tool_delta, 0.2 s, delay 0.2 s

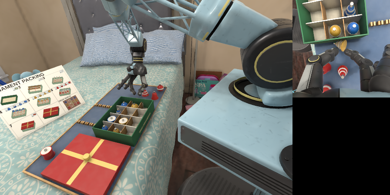R -114 475 822, -16 92 -37, -85 6 52, 16, tips 0 -20 176, 30 125 157, 0 19 178, -30 122 160. Base. Camera 570, -6 54 84, 99 12 0

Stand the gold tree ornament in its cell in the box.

R500499519497499501517t500491500i500500500m500509500r500503497 B500500500
